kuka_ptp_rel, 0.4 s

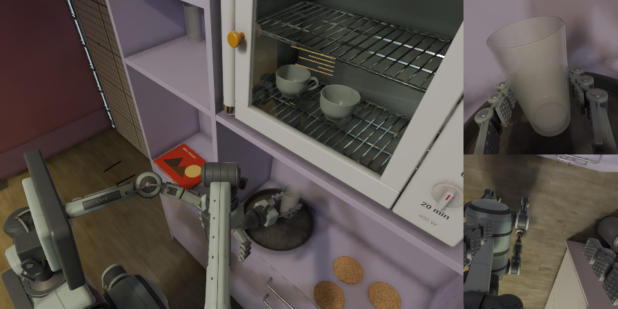R joints 160 49 -125 101 -45 105 -135, 412 -250 349, 0 0 -100, 0 -100 0, 116. L joints 93 -17 -129 50 -156 46 115, 821 -196 71, 96 -18 -23, -18 -98 0, 61. Torso joints 258. Camera 163 -528 1008, 51 51 -70, 70 -71 0

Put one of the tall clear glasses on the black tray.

L: PTP_REL {A1 -0.14, A2 0.05, A3 -0.06, A4 0.06, A5 -0.20, A6 0.05, A7 0.18}
L: GRIP(89.8)
